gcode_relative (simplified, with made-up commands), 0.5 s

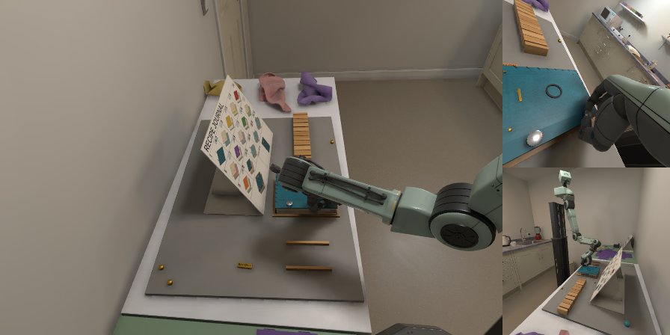R 427 -305 45, -3 -2 -100, -74 -68 4, 3, tips 20 39 128, 25 70 130, 8 53 76, -13 51 68. Base. Camera 499 372 817, 15 -73 -67, -99 -12 -8

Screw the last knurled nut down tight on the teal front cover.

G91 G1 X0.0 Y0.0 Z0.0 A0.0 B0.0 C0.0 S7.0
M100 (thumb) -3.9 -20.2 8.6
M100 (index) -2.7 20.8 10.7
M100 (middle) 0.0 -0.3 1.4
M100 (ring) 0.0 0.0 1.1
